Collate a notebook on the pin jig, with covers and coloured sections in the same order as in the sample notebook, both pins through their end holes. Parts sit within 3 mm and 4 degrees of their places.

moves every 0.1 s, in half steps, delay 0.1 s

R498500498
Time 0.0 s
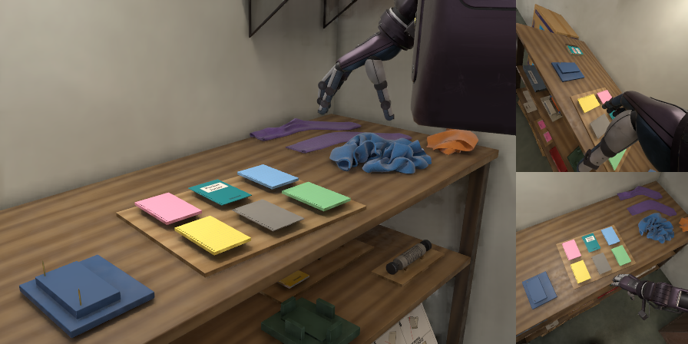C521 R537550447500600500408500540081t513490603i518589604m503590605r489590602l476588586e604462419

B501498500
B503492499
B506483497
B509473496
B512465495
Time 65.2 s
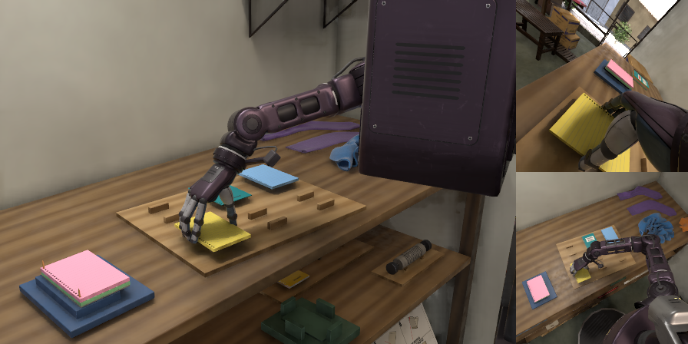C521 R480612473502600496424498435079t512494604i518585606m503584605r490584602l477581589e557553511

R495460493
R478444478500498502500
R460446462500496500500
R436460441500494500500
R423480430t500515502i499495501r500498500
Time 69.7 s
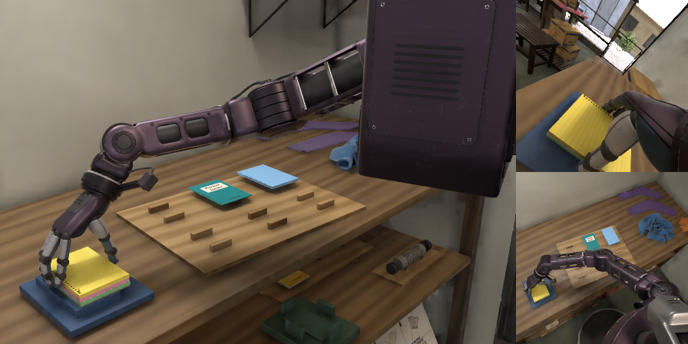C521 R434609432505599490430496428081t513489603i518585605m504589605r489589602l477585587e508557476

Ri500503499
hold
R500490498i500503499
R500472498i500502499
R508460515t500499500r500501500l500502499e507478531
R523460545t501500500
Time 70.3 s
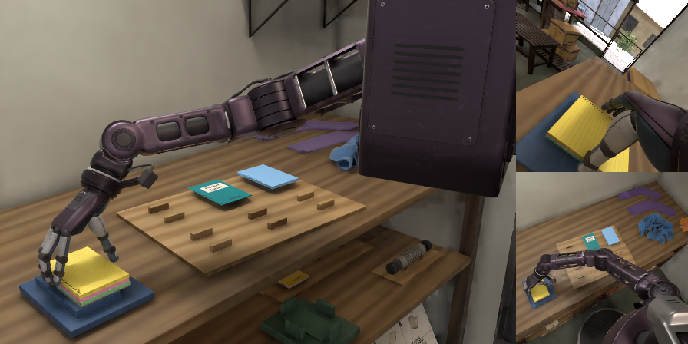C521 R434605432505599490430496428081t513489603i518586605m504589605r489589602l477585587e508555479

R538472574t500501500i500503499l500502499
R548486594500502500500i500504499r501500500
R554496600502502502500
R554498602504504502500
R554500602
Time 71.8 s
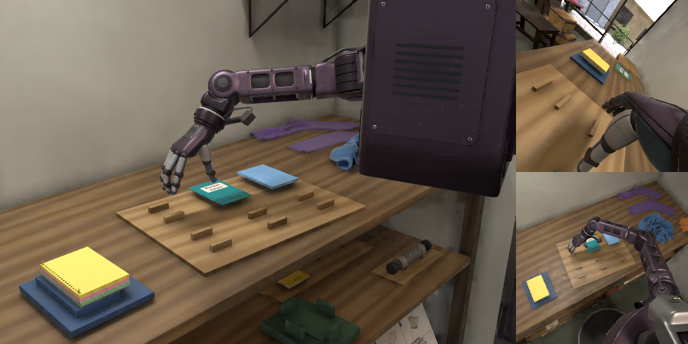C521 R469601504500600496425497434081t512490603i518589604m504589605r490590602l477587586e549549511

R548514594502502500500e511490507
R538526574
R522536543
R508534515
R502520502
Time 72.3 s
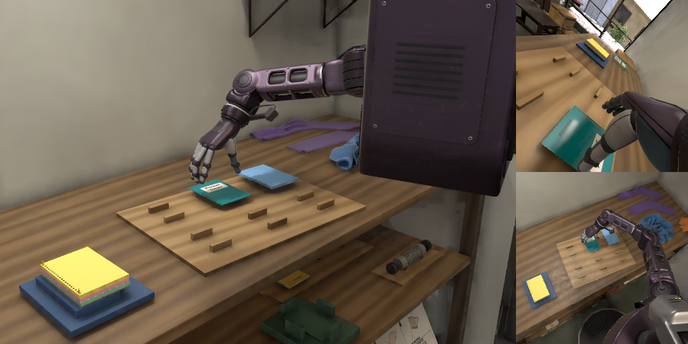C521 R480607525499600496424497435081t512490603i518589604m504589605r490590602l477587586e551549511

hold
hold
hold
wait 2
R500496498
hold
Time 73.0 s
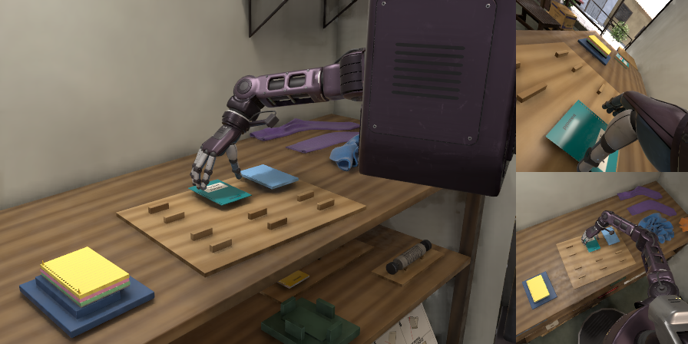C521 R480608525499600497424497435081t512490603i518589604m504589605r490590602l477587586e551549511

hold
hold
R500510496
R500524496
R500532496
R500530496
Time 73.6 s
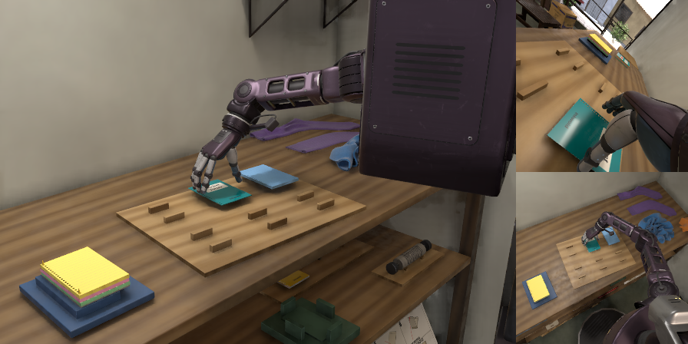C521 R480611525499600497424497435081t512490603i518589604m504589605r490590602l477587586e550550511

R500524496
R500518498
R500508498
hold
hold
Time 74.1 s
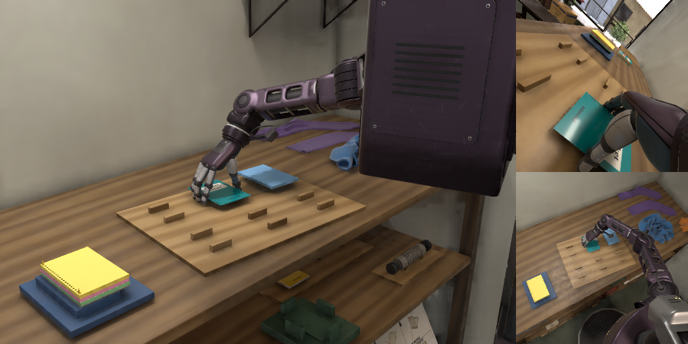C521 R480616525499600497424497435081t512489603i518589604m504589605r490590602l477587586e548553509

hold
Rt500507502i500496501m500495500r500494500l500497502
hold
Rt500501501i500501500m500495500r500495500l500496502
Rt500502501i500497501m500501500r500499500l500496502
Rm500501500
Ri500496501
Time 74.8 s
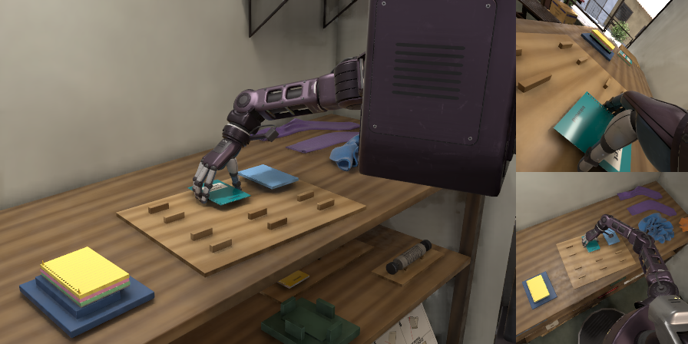C521 R480616525499600497424497435081t513491604i518588604m504585605r490585602l477583589e548553509

R500494498
R500488498r500499500
R500486498
R500490496
hold
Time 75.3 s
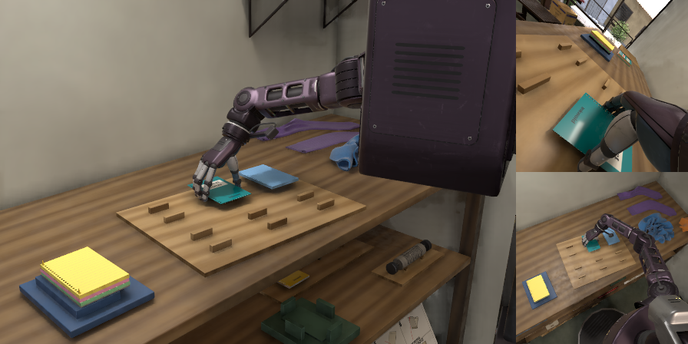C521 R480614525499600497424497435081t512491604i518586605m504586605r490585602l477581589e549552509

hold
hold
R500484496
R497470492
R492458483
R487454468
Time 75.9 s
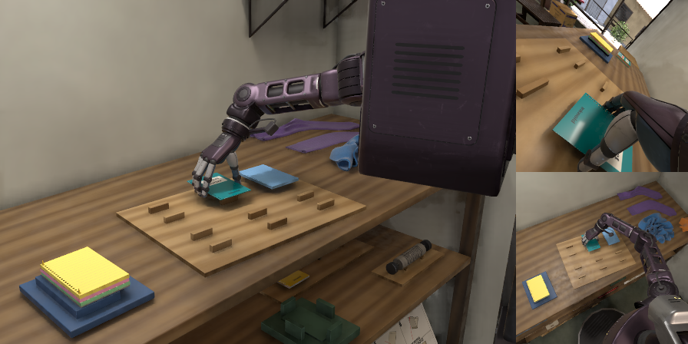C521 R479611525499600497424497435081t512491604i518586605m504586605r490585602l477581589e550551510

R477456447500498498500
R469464432498498498500e499486506
R460476419498498500500
R461486415498498500500
R459492411498496500500i500499500r500498501
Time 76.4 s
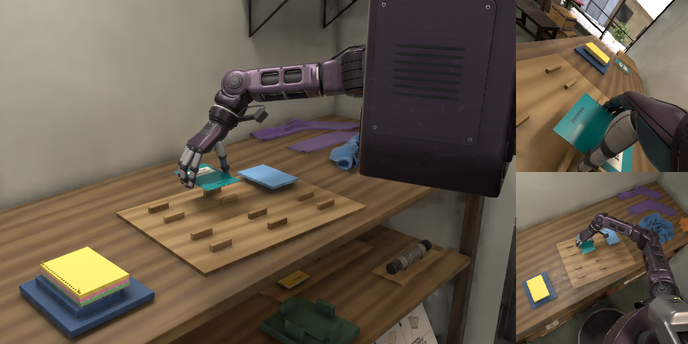C521 R472602510500600497425498434081t512491604i518586605m504586605r490585602l477581589e550548511

R459498411
R459500411498496500500
R459498411i500499501r499500500
R459498413500496500500
R459498413500496500500r500501500e454504479
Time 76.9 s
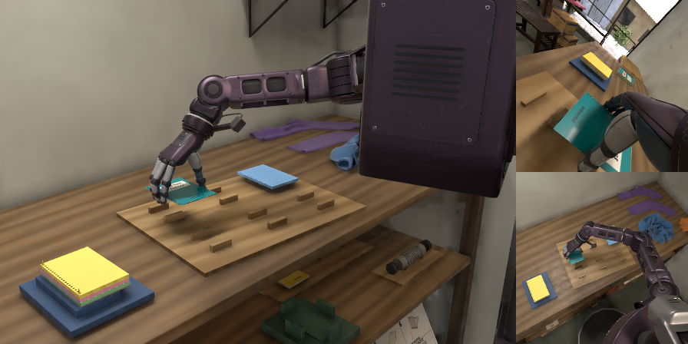C521 R463602490501600495427497432081t512491604i518587605m504586605r489584602l477581589e543551508

R459498411498496500500r501500500e452504477
R459498411e451506473
R459500411498498500500e449508468
R457498411500498500500
R459500411500496500500
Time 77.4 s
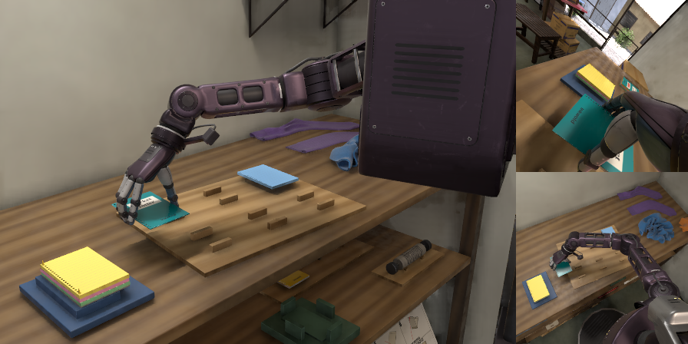C521 R452601468501600494429497430081t512491604i518587605m504586605r490585602l477581589e531552502

R459500411500496500500
R459498413
R459498413
R462500418
R466504424
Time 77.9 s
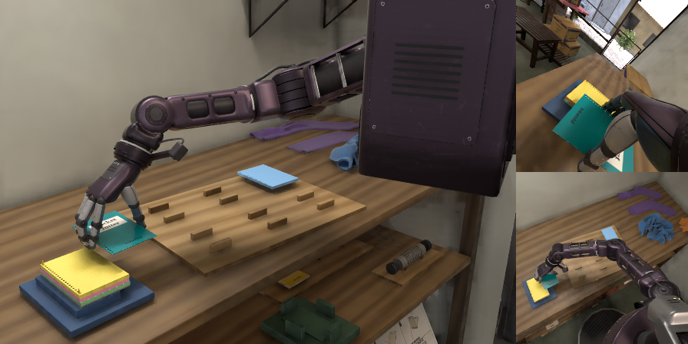C521 R441602445502600494430498428081t512491604i518587605m504586605r490585602l477581589e515554488

R472508437
R479512448
R487516466500500500500
R494518481
R497512492
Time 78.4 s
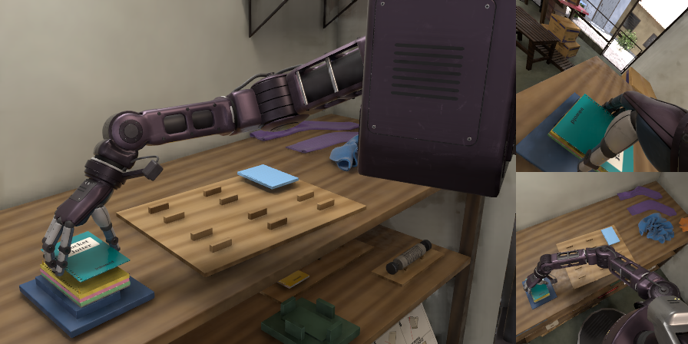C521 R435604432502600494430498428081t512491604i518587605m504586605r490585602l477581589e509555479

hold
hold
hold
R500502498496500500500
R500504500492500499500
R500506500492500499500
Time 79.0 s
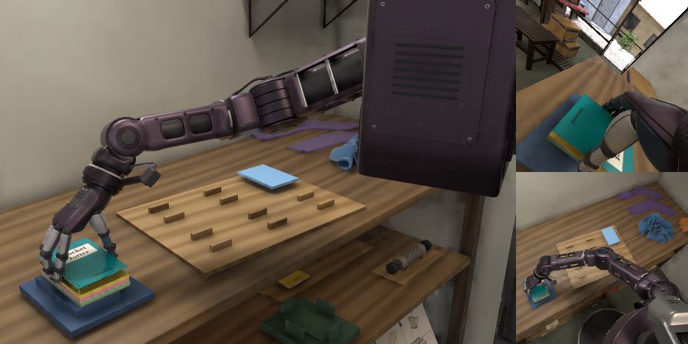C521 R434606432503600492430496428081t512491604i518587605m504586605r490585602l477581589e509557478

R502508498
R502510496
R500510498
R500506498
R500504498
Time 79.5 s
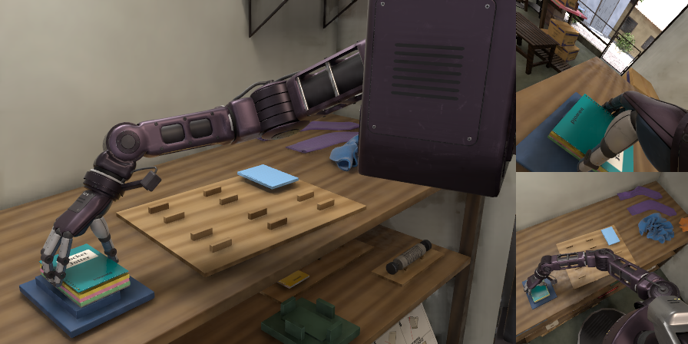C521 R434608432503599490430495429081t512491604i518587605m504586605r490585602l477581589e509558477

hold
hold
hold
Rt500501500i500499500
Rt500501500i500501500
Rt500498499i500502499m500502500r500502500l500502499
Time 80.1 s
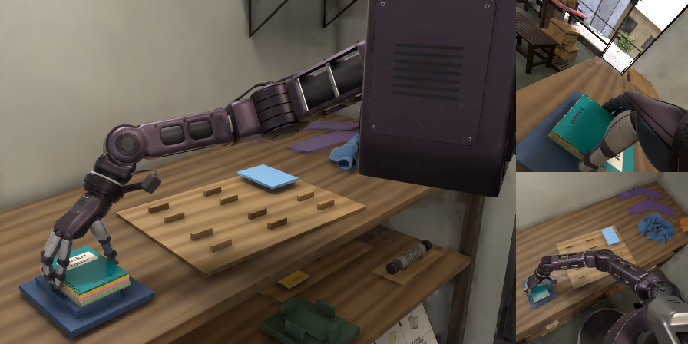C521 R434609432503599490430495429081t512491604i518586605m504586605r490585602l477581589e509558477

Rt500497499m500504500r500504500l500503499
hold
hold
Ri500503499
hold
Ri500504499
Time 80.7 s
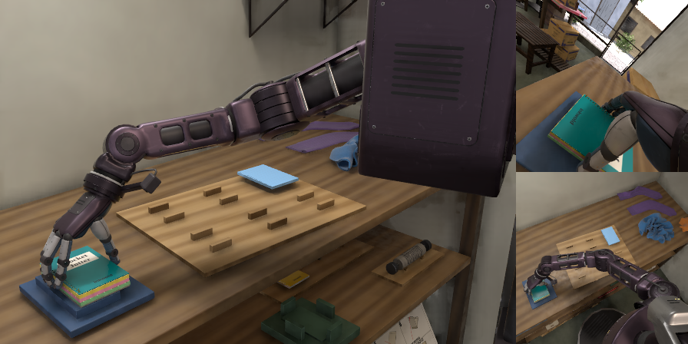C521 R434609432503599490430495429081t512488602i518586605m504589605r490589602l477583588e509558477

Ri500502499r500501500l500504498
Rl500505497
Rt500501501
hold
hold
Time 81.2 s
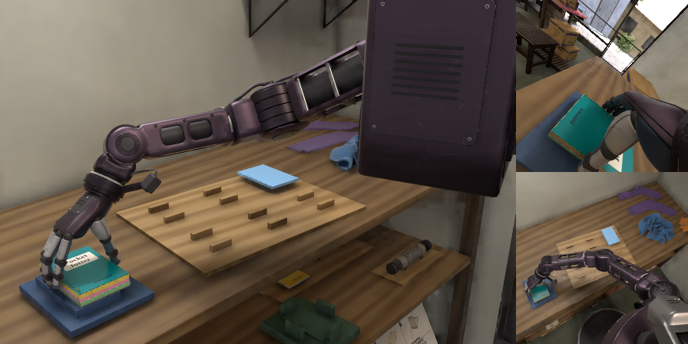C521 R434609432503599490430495429081t512488603i518589604m504589605r490590602l477586587e509558477

hold
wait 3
R502492498
R502476498
R510456501e501478526
R521440506e510472541
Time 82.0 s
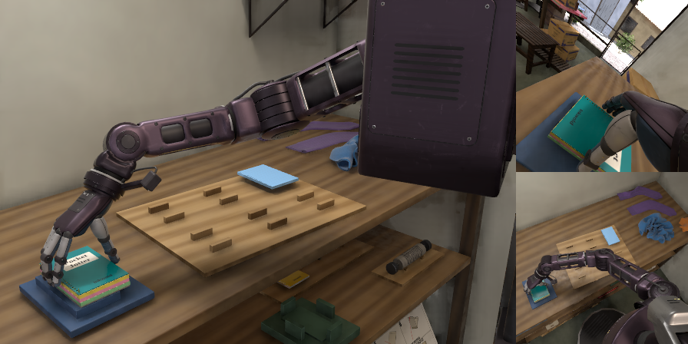C521 R434607432503599490430495429081t512489603i518589604m504589605r490590602l477586587e509557478

R543430515e526472557
R562426521e541474567
R572428524e547474567
R574432524e550474564
R564440521
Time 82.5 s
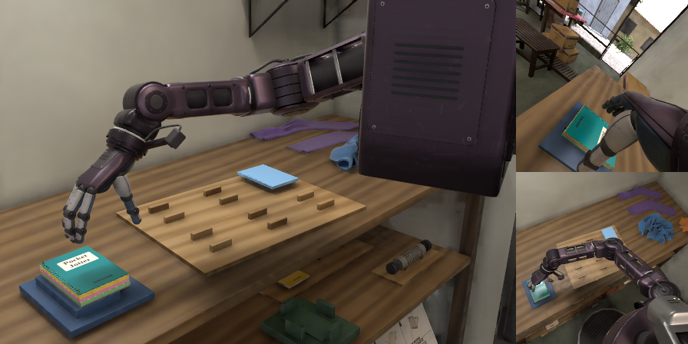C521 R447589437502599490430494429081t512489603i518589604m504589605r490590602l477587586e519549495

R551454515
R533470510
hold
hold
hold
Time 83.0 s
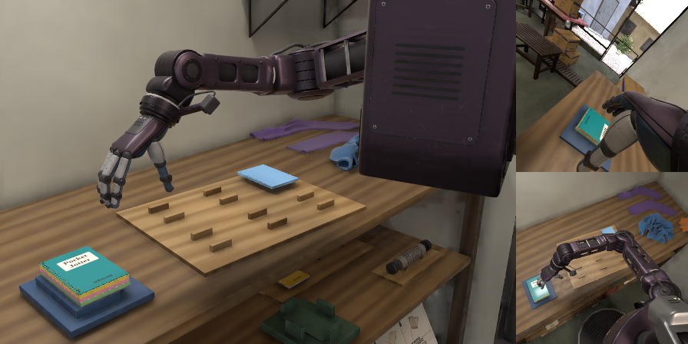C521 R457580440502599490430495429081t512489603i518589604m504589605r490590602l477587586e524547500

hold
hold
hold
hold
hold
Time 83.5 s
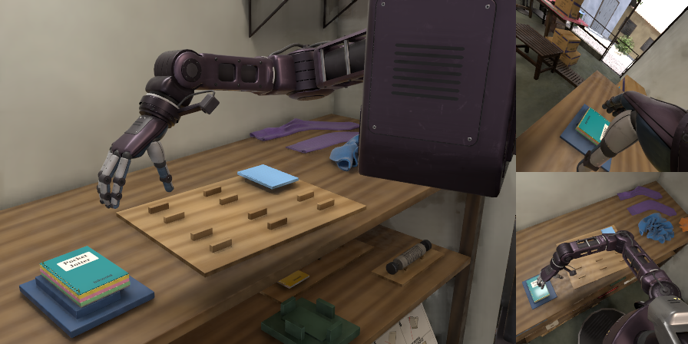C521 R456580440503599490430495429081t512489603i518589604m504589605r490590602l477587586e524547500

hold
hold
hold
hold
hold
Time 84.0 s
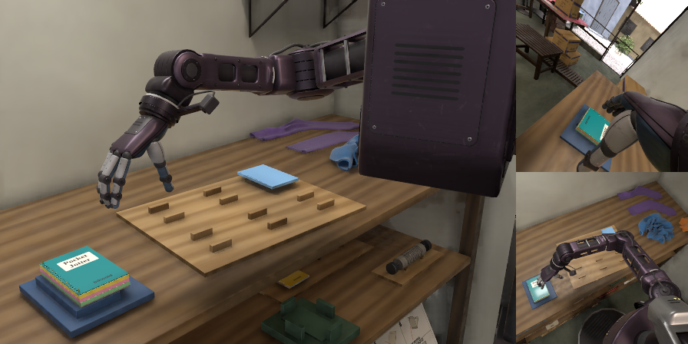C521 R456580440503599490430495429081t512489603i518589604m504589605r490590602l477587586e524547500

done
